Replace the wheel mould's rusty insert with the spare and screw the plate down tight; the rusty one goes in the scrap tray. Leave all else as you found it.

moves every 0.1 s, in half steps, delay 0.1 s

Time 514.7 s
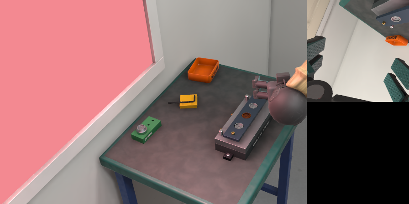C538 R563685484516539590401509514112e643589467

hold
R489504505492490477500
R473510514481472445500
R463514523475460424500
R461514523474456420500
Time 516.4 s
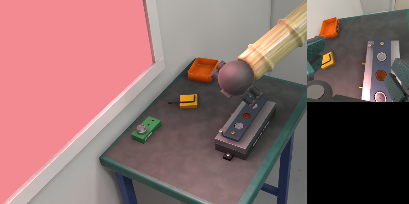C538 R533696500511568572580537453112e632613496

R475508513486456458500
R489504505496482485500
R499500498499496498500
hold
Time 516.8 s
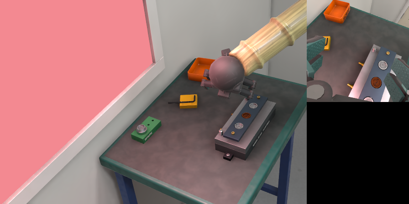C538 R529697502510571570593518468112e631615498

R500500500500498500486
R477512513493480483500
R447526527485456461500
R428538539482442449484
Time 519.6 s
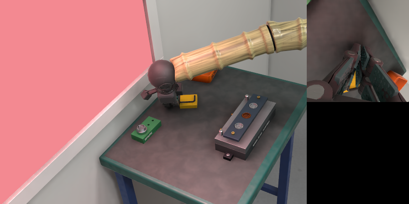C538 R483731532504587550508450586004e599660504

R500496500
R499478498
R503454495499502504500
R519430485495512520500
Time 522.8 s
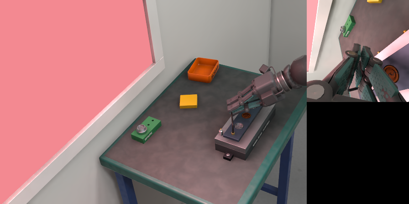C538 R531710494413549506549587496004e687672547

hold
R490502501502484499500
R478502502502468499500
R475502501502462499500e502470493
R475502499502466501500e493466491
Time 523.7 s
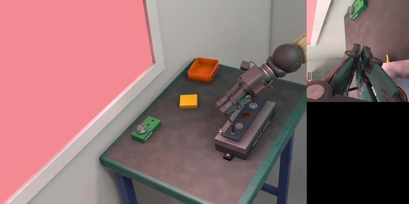C538 R524710494418550472547586516004e685671547

R478502494501468502500
R475502490502466501500
R476502488502466501500
R485502492501478502500
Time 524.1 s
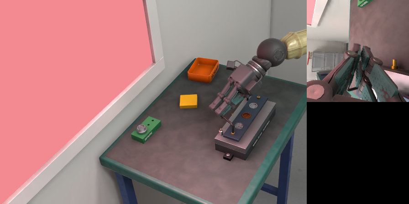C538 R519710492428550452542586528004e676689549

R498502499501496504500
R502500499503504503500
hold
hold
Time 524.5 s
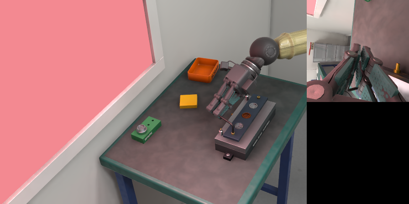C538 R518710492430549449539587529004e676690549

R500490500
R504480505502504499500
R526474526503514495500
R551476550504524493500
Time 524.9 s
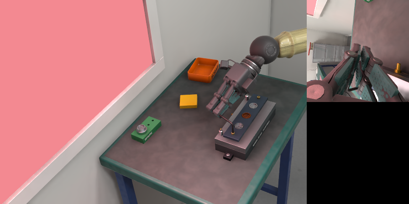C538 R519708493429550450541587529004e679686549

R572484572504534493500
R578494580502540493500
R581496581501542498500
R583496583502544499500
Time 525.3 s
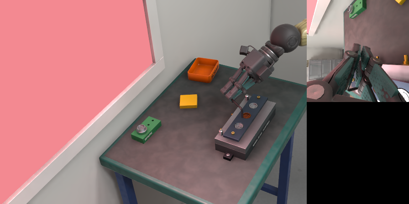C538 R534705509421554472551584518004e702675548

R583498583502542501500
R580500580501540504500
R567510569500536506500
R552518552500528506500
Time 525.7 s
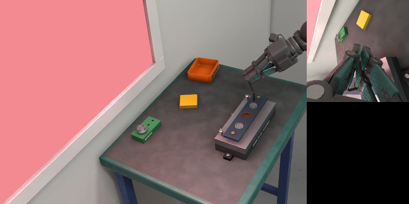C538 R552705527414552499552586502004e723673543

R526514528
R506504507500504500500
R498500499
hold
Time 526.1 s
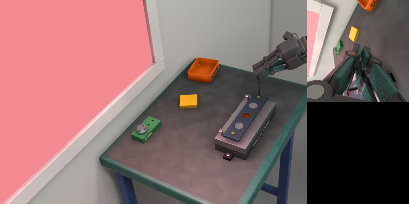C538 R557707532413550507550587497004e727675543

hold
R498506499
R498510499
R498510499498500499500
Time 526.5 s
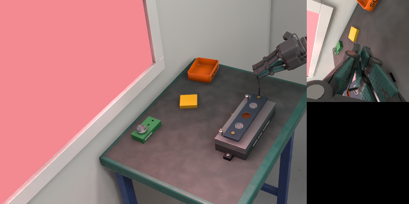C538 R557708532414550507550587497004e727676543

R499508498
R499508498500500500500
R500506500
R499506498
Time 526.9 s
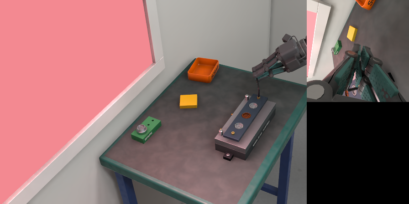C538 R557710532413550506550587496004e727676543

hold
R499502498
hold
R498502499502498499500
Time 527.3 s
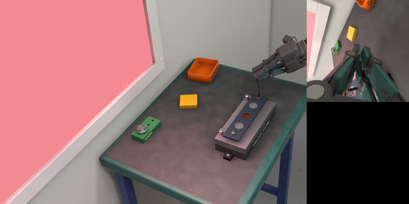C538 R557710532413550506550587496004e727676543

R489502499501486498500
R482502501501472498500e485500504
R475502501502466499500e476524511
R475502499502468501500e471540514
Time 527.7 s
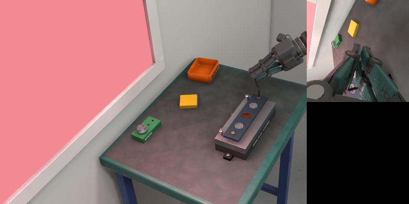C538 R554710533415551490551586505004e724678544

R474502497502466501500
R474502495502464501500
R473502493501464502500
R472502489501462502500
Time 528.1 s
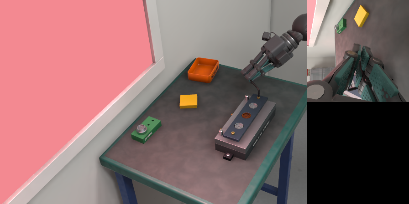C538 R548710532420551467547586518004e715687548

R473502487502462501500e444548514
R473502487502462501500e437540511
R482502488501474502500
R494502493501492502500
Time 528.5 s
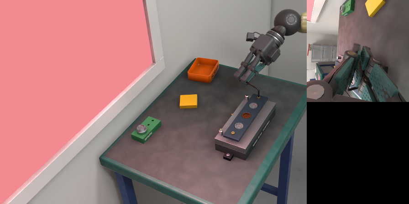C538 R544710530432550447540587530004e703695550

R502500499502504501500
R502502499
hold
R499502498
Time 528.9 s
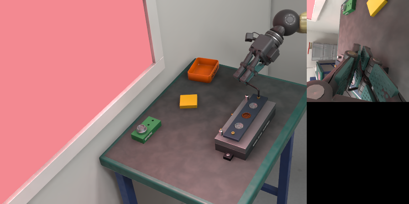C538 R544710530430550448541587529004e704695550

hold
R499496498
R499486498
R487476499510498497500
R467472501525496493500
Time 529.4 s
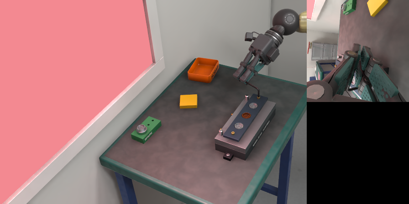C538 R544708530431551449540586530004e702693550

R446480500540494487500
R435490499551490482500
R430498503554488479500
R426504504556486476500
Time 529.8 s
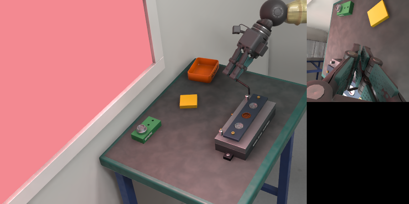C538 R532705530440571463545568558004e683678548

R426508504556484476500
R428508503555484474500
R428510503553484473500
R428514503552482471500
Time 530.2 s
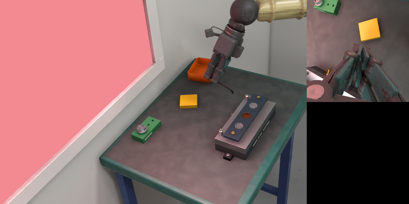C538 R516707531458590490545530584004e657663540

R428518503550480470500
R428522503549480466500
R428532503546480464500
R426540502546480462500
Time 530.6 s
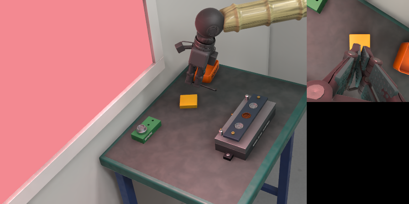C538 R500711532480596519533489594004e629655525

R426550504546480462500
R428562503543480461500
R444554501533484468500
R473528499516492483500
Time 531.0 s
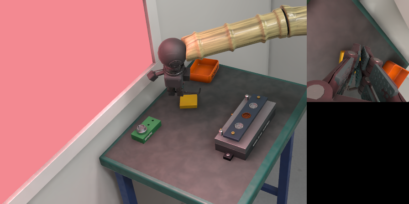C538 R485723532502589546511454588004e601660506

hold
hold
hold
hold
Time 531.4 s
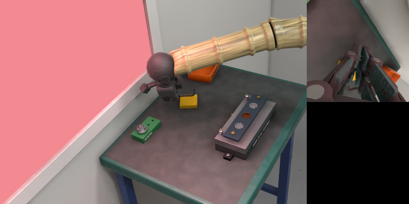C538 R483725533504587550507450586004e600660505

R502516499498500501500
R502530499497500503500
R500530500
R498518499
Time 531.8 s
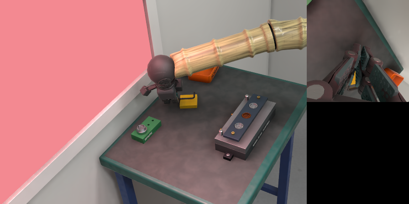C538 R483729533504587549508451587004e600662506

R499508498
R500504500500500500510
R500502500498500501508
hold
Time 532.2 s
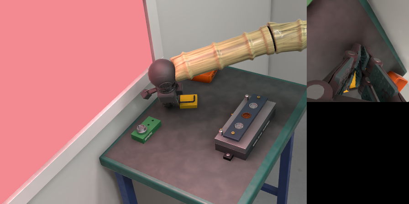C538 R483731532504587549508451587016e600663506

R500498500500500500500
R501496498
R499482490
R500464479501504502500
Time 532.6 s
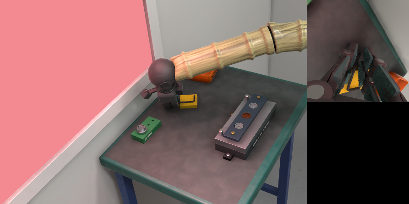C538 R483730532504588548508452587014e600662506

R507456473499518511500
R516458475497538519500
R528474482496560530500
R536486486496574538503
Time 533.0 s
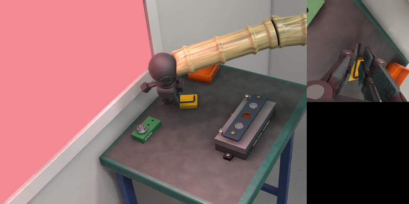C538 R485722527504588547531455584014e604656507

R540492489495582541500
R541492491493588541500
R541492491493590541500
R542492488494590539500
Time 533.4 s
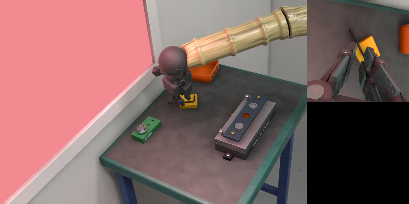C538 R494720524503591541586476546017e613652513

R542490488494590537500e538462510
R542490488494592537500e534420480
R542488488494596537500e530398459
R544486488493598535503e531422471
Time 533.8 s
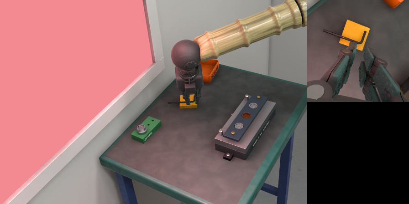C538 R504718522503594535598505479017e621637510

R542490488492596531500e535454490
R543494492491598529500e537466500
R542490488491598529500e539466500
R544488488491600529500e540462495
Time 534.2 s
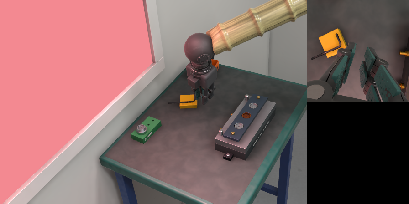C538 R513716520503596528554522419020e629627508

R544490488493602527500
R546490487492604523500
R546490487492606523503
R544490488491606521500e535456478
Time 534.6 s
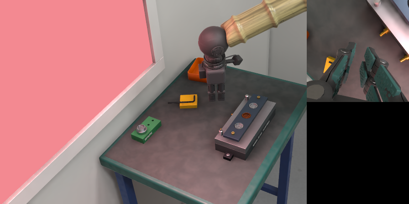C538 R523714517502598521476520405020e637618506

R544490488491606519500e532454473
R544488488492604517500e531454471
R546488487492606515500e530454467
R546490487491606513500e527454462
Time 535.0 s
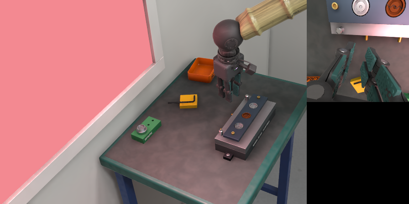C538 R533712514501599513413507452023e645608499

R544490488491606511500e523456456
R544490488490608509503e520456451
R546490487489606507500e517456448
R544490488490606503500
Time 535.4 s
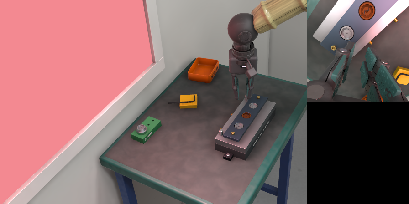C538 R543710512500600505405499531026e650597488

R542490488492600502500
R525494493494562502500
hold
hold
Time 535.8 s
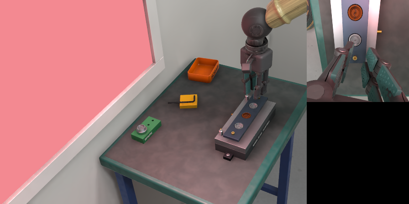C538 R551709510500600500438500578026e651592481

hold
hold
hold
R499520498499500498493e499512519
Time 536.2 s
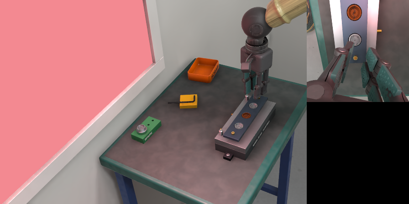C538 R551709510500600500438500578026e651592481

R501536498499500498492e500522537
R502536499e502522537
R500524500e504516528
R499512498e506512523
